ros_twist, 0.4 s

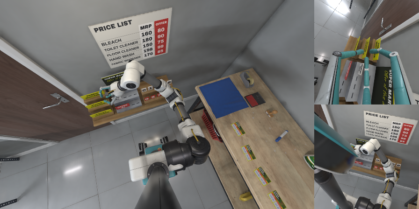R 459 226 259, 16 70 -69, 98 -7 16, 22, tips 0 -17 199, 15 8 200, -15 9 200. Base. Camera 63 -18 955, 36 -9 -93, -24 -97 0

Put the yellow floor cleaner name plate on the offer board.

twist: {linear: {x: 0.061, y: 0.179, z: -0.114}, angular: {x: 0.00, y: 0.00, z: 0.00}}
gripper: {position: 0.022}
thumb: {thumb_x: 0.000, thumb_y: 0.000, thumb_z: 0.000}
index: {index_x: 0.000, index_y: 0.000, index_z: 0.000}
middle: {middle_x: 0.000, middle_y: 0.000, middle_z: 0.000}
cmd_vel: {linear: {x: 0.000, y: 0.000}, angular: {z: 0.000}}
